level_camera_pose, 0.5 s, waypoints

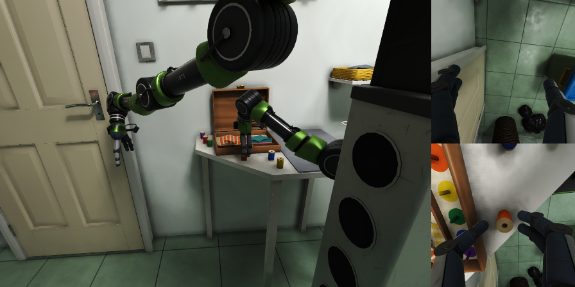R 111 376 807, 0 100 0, 5 0 -100, 46, tips 0 -32 146, 12 31 147, -12 31 147. L -423 382 816, 0 100 0, 7 0 -100, 126, tips 0 75 145, 12 -74 147, -12 -74 147. Base. Camera 1200, -1 39 92, 100 4 0
R528594452500600500505500400046t500500500i500500500m500500500 L394596454500600500507500400126t500500500i500500500m500500500 B500500500

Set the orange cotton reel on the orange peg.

R528594452500600500505500400036t500505500i500495500m500494500
